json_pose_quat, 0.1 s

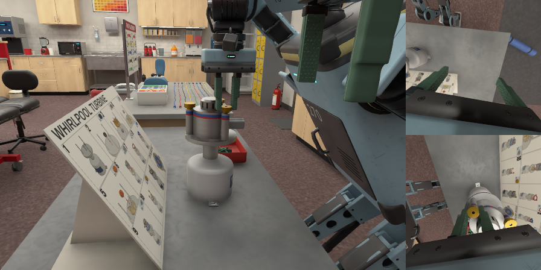R 375 96 250, 0 1 -100, 98 20 0, 25. L 295 418 348, 0 0 -100, 0 100 0, 110. Base. Camera 408 682 375, 3 -95 -32, -100 -4 1
{"right": {"position": [0.375, 0.096, 0.250], "rotation": [0.003, -0.632, -0.775, -0.002], "gripper": 0.025}, "left": {"position": [0.295, 0.418, 0.348], "rotation": [0.000, -0.001, 1.000, 0.000], "gripper": 0.110}, "base": [0.000, 0.000, 0.000]}

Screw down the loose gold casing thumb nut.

{"right": {"position": [0.374, 0.096, 0.254], "rotation": [0.003, -0.548, -0.837, -0.002], "gripper": 0.035}}
